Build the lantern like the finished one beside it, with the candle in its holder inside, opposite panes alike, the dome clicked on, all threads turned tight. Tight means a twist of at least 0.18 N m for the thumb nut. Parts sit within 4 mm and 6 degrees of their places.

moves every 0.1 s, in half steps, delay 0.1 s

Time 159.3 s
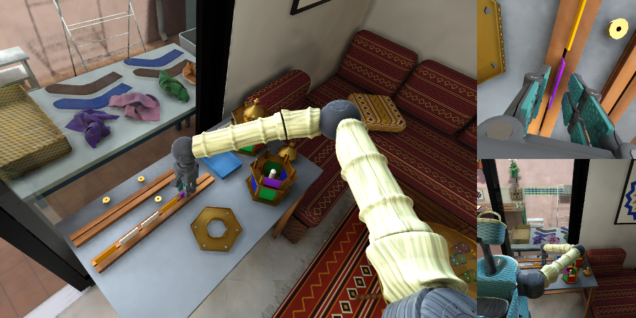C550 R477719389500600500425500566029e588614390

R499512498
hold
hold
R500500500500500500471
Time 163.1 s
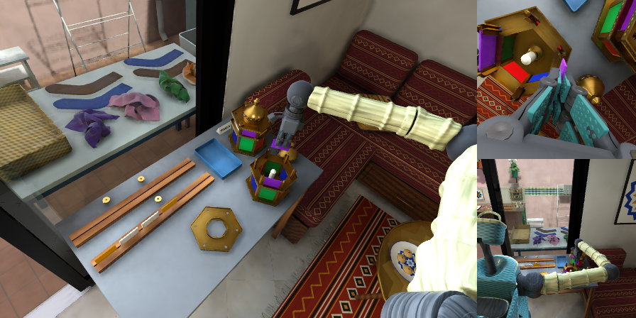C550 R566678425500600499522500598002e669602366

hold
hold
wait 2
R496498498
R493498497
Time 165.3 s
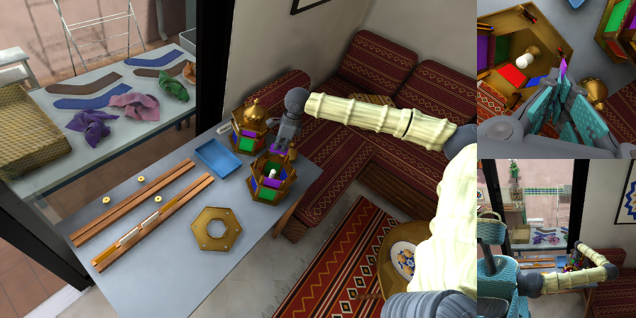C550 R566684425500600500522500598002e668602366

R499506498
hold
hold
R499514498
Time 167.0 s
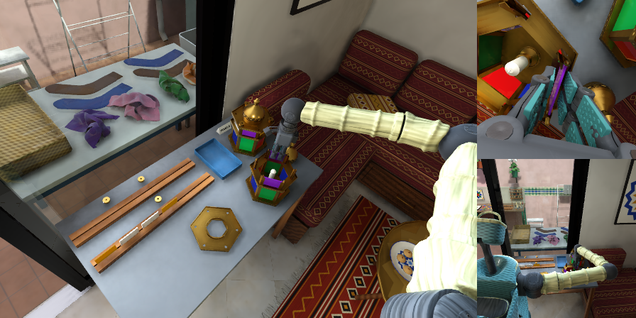C550 R566694425500600500522500598020e666604368

hold
hold
R499476498
R499454498e510500493
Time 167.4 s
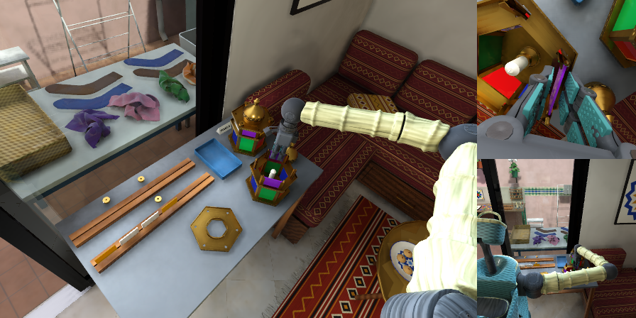C550 R566694425500600500522500598020e667603367

R498440497
R495434496
R487440494500496500500
R478454488500494500500
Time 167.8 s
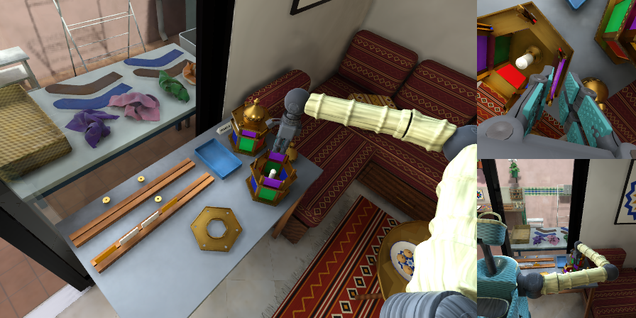C550 R565680425500600500521500598020e668602366

R466470482500490500500
R456480477500488500500
R441492470499484498500
R431502465499480498503e460496527
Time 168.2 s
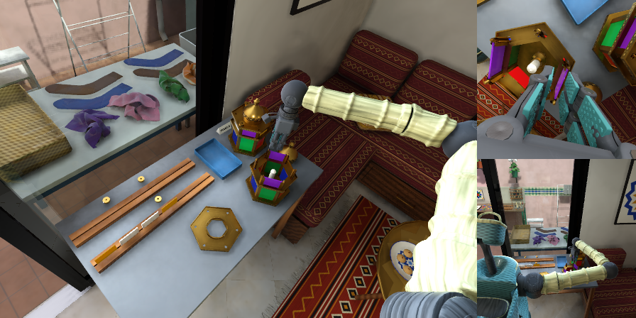C550 R557674421500600500513500599020e663599370

R419508458500478500500e452498530
R414512454500476500500e445494532
R408512453500474500500e434494535
R407516452501474502500e429494534
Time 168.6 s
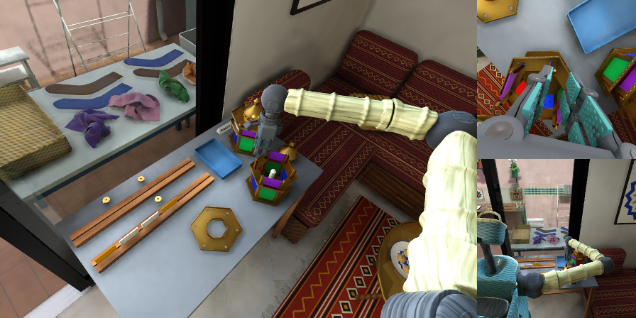C550 R539676411500600500495500600023e650598377

R410522452501474502500e429498531
R411524454500474500503e426500530
R411532454500474500500e421502529
R412536455498474501500e417508527
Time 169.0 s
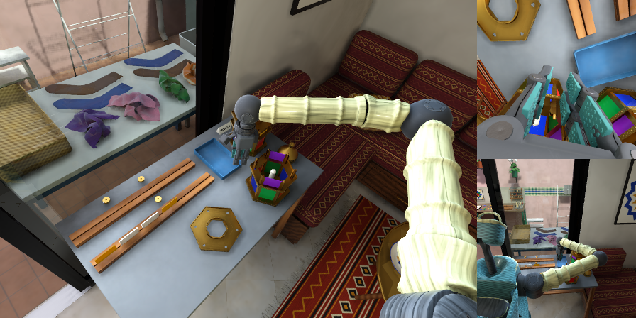C550 R519682401501600500475500597026e632598384

R414536454498474501500e415510524
R414538454501472502500e412512520
R414538454501472502500e413514517
R415536456500474500503e411516514
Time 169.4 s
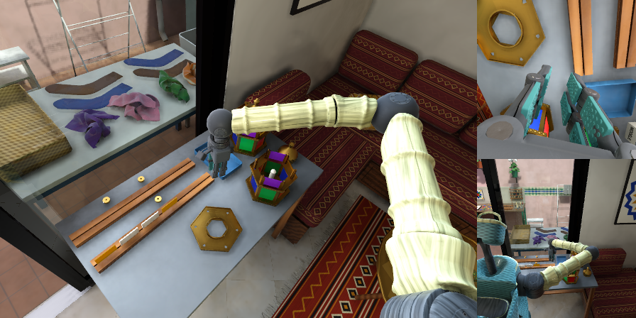C550 R499691391500600500455500589026e613601389

R415538456500476500500e409520511
R415540456499474503500
R416536458499474503500
R424536459501476502500e415518499
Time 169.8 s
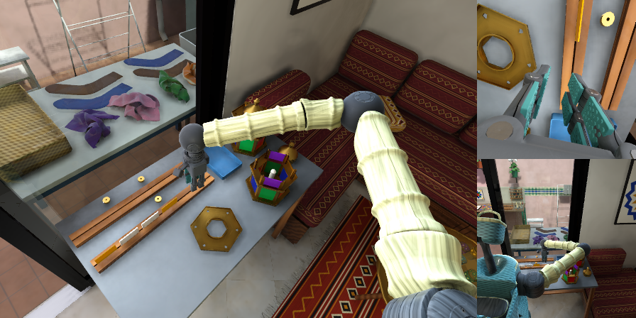C550 R481699381500600500438501579029e592605390

R432528464501480502500
R444524470500484500500e439518495
R457518479501486502500e453516495
R467520483501490502500e468518495
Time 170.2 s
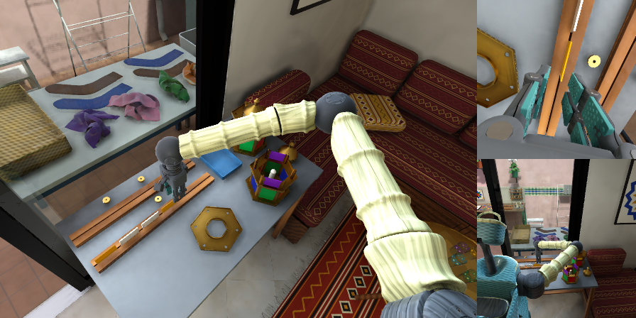C550 R466705374501600500428501569029e578608389

R479522487500494500500e473514496
R488522493e486512497
R495516496e497508499
R500502500
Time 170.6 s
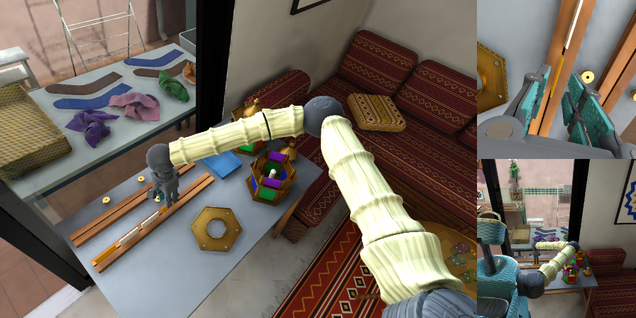C550 R462710372501600500425501566029e573611389

hold
R500496500
R499502498
R500512500
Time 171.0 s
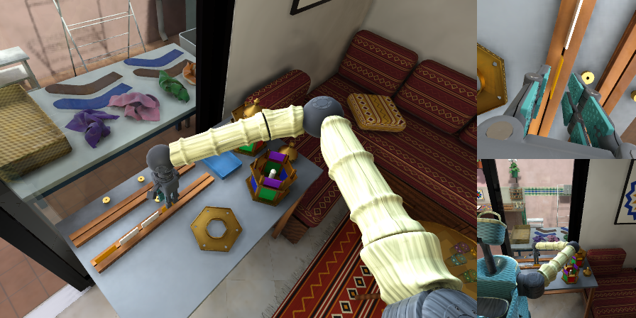C550 R462710372500600500425500566029e574611389

R500524500
R500532500
R500534500e499522498
R500528500
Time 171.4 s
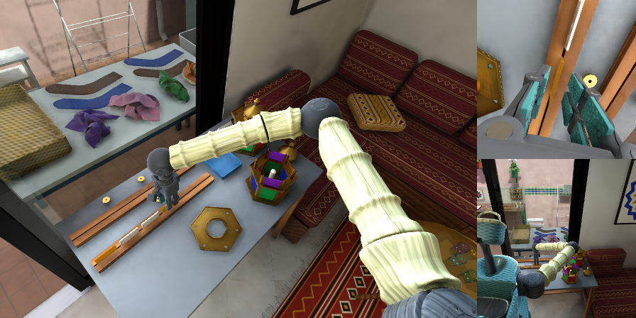C550 R462716372501600500425500566029e572614388

R500522500
R502512499
hold
hold
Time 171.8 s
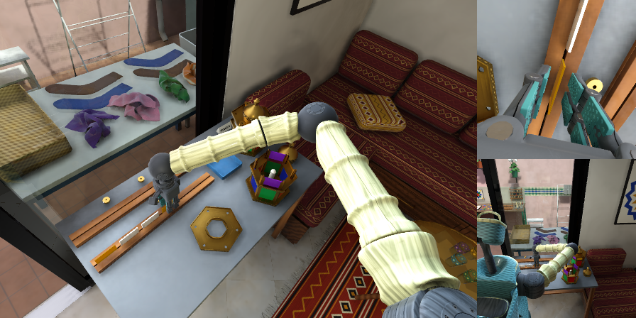C550 R463720372501600500425500566029e572616388

R500500500500500500471
hold
hold
R499498498
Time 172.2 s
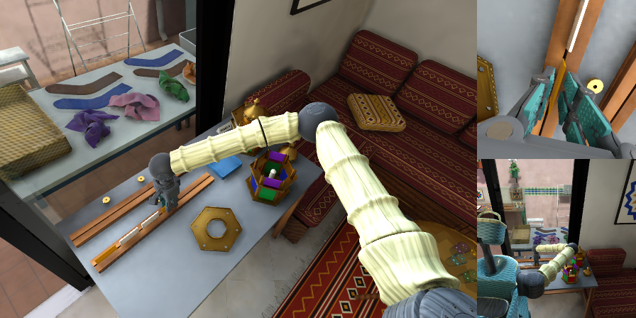C550 R463720372501600500425500566002e572616388

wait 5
R500500500
hold
R502500499
hold
hold
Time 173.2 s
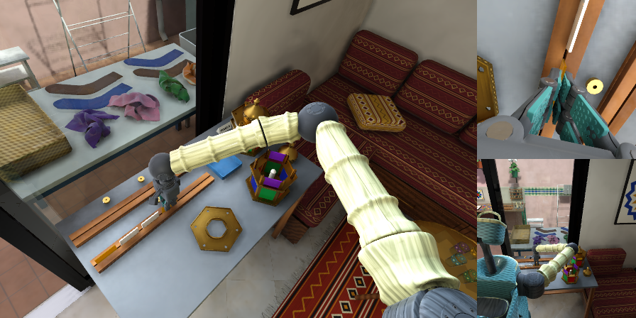C550 R463720372500600500425500566002e572616388

R500478500
R503454501e509480503
R511442505e525474505
R518442509e528470505
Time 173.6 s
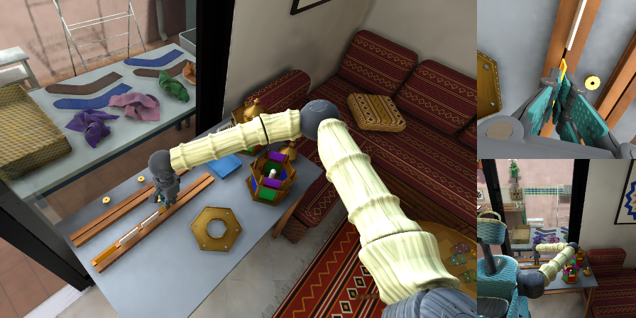C550 R463714372500600500425500566002e575612389

R528446517e535470505
R541456521e549480505
R553460529e561478505
R567468535e573482504
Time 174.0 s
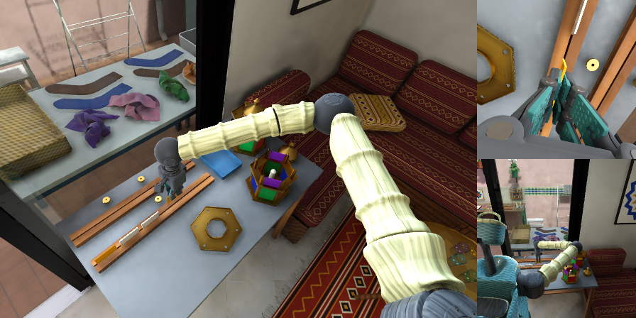C550 R471703376500600500425500566002e586606390

R577464542e582480500
R583462548500502500500e590478497
R588462549e596480493
R590460548e596482489
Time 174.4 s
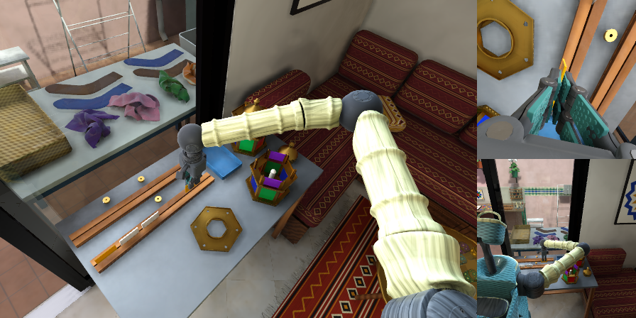C550 R488695386500600500425500567002e607601390

R590462548e594488485
R587460547e591486482
R587462547499502498500e589486479
R588460549e587490475
